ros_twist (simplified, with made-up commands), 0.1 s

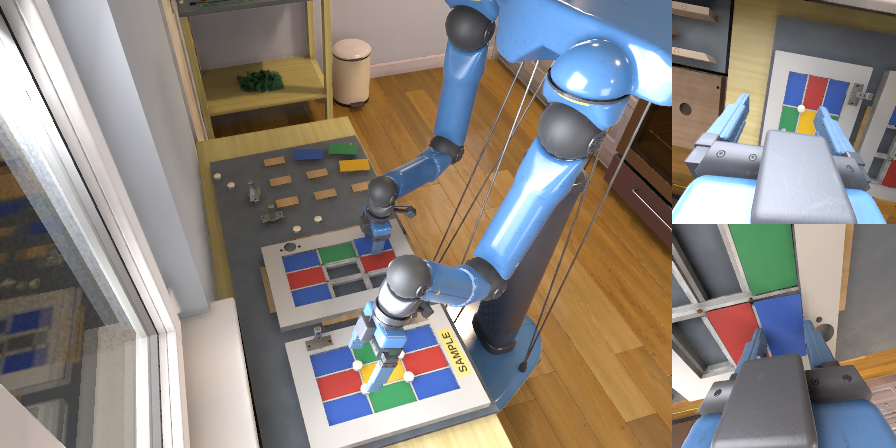R 355 -60 46, 3 -14 -99, 1 -99 14, 54. L 528 398 237, 37 14 -92, 3 -99 -14, 94. Base. Camera 701 870 1152, -17 -67 -72, -96 26 -1

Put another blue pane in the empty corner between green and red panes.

right_twist: {linear: {x: 0.002, y: -0.003, z: -0.012}, angular: {x: 0.25, y: 0.14, z: 0.00}}
right_gripper: {position: 0.045}
left_twist: {linear: {x: 0.000, y: 0.000, z: 0.000}, angular: {x: 0.00, y: 0.00, z: 0.00}}
left_gripper: {position: 0.094}
cmd_vel: {linear: {x: 0.000, y: 0.000}, angular: {z: 0.00}}
